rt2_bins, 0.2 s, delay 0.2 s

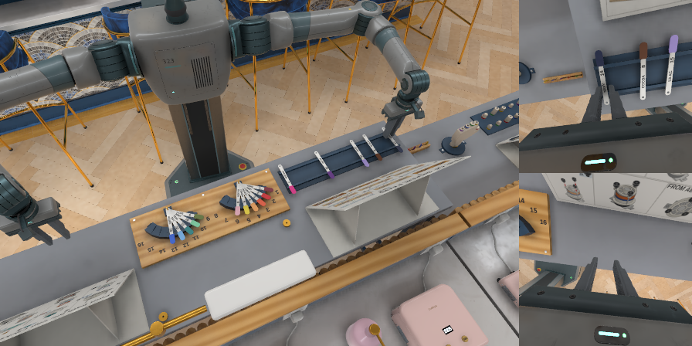R 532 -480 114, 0 0 -100, 14 -99 0, 38. L 380 692 26, 0 0 -100, 12 -99 0, 17. Base. Camera 1054 -22 1067, -51 15 -85, 27 96 1

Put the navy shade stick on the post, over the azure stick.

0 128 128 128 128 128 128 180 128 128 127 128 128 128 255 128 128 128
